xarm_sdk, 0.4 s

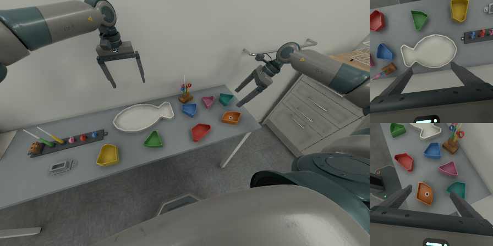R 532 -471 152, 17 43 -89, 85 -52 -8, 128. L 713 67 244, 0 0 -100, 0 100 0, 128. Base. Camera 127 -26 602, 58 -19 -79, -32 -95 0
right.set_servo_cartesian([532.4, -470.8, 151.9, -174.7, -27.1, 56.4])
right.set_gripper_position(850)
left.set_servo_cartesian([713.2, 67.2, 244.3, 179.9, -0.1, -179.9])
left.set_gripper_position(850)
base.move(0.0, 0.0, 0.0)

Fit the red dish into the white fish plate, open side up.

right.set_servo_cartesian([581.0, -416.4, 141.9, -167.2, -23.6, 43.3])
left.set_servo_cartesian([712.9, 67.4, 244.4, 179.9, -0.1, -179.9])
base.move(0.0, 0.1, 0.0)
